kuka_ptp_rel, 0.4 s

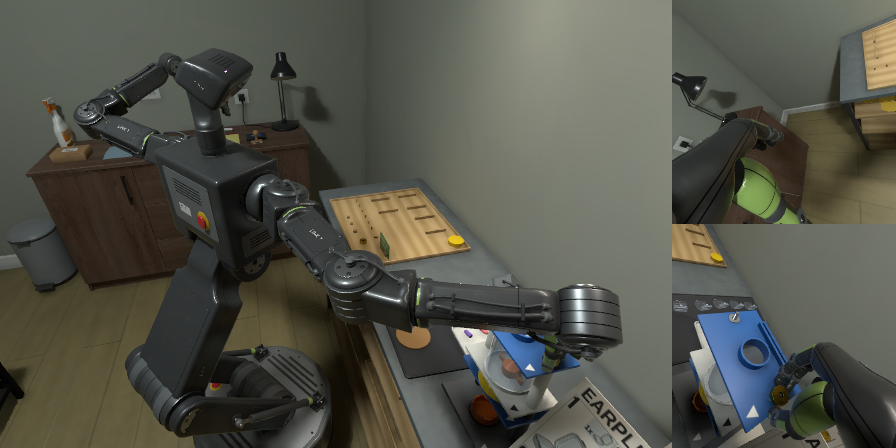R joints 81 115 -70 46 119 -87 -64, 118 -772 276, 1 3 -100, 100 -2 1, 23, tips 15 28 124, 24 67 125, 7 66 126, -10 40 66, -21 39 60. L joints 62 115 -35 112 109 -75 7, 312 482 386, 0 0 -100, -100 0 0, 96, tips 15 12 123, 21 -106 124, 4 -106 125, -13 -107 122, -28 -104 102. Torso joints 394. Base. Camera -415 -793 815, 61 57 -55, 67 -74 -3

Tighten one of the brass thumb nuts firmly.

R: PTP_REL {A1 -9.39, A2 13.04, A3 -4.60, A4 26.66, A5 -8.30, A6 26.76, A7 47.02}
R: GRIP(18.1)
R: SET_thumb({thumb_x 0.3, thumb_y 3.4, thumb_z -1.4})
R: SET_index({index_x -0.8, index_y -1.4, index_z -0.2})
R: SET_middle({middle_x 0.0, middle_y -1.9, middle_z -0.8})
L: PTP_REL {A1 -0.23, A2 -0.21, A3 0.44, A4 -0.17, A5 -0.06, A6 -0.27, A7 0.11}
SET_torso({t1 -1.1})
